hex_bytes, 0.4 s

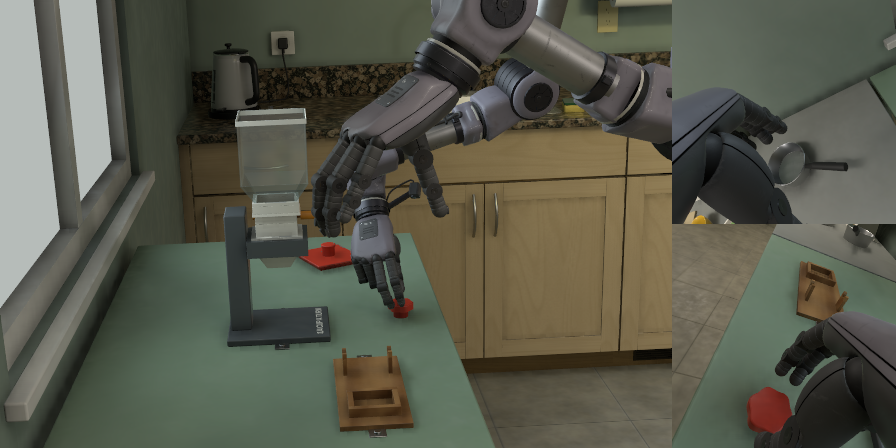R 84 617 1699, 26 96 -5, -17 0 -99, 54, tips 15 13 124, 24 81 125, 5 82 125, -11 40 66, -27 38 60. L 35 271 975, 0 100 0, 96 0 29, 96, tips 15 12 123, 26 -105 124, 5 -106 125, -16 -106 122, -40 -102 103. Base. Camera 660, -1 28 96, 100 4 0

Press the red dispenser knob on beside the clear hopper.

7EE8018B780080080078E7FB7DB8047FC8008008007FA803803805812800800801800800800800800800000800800800800800800800800800800800800800800800800800800
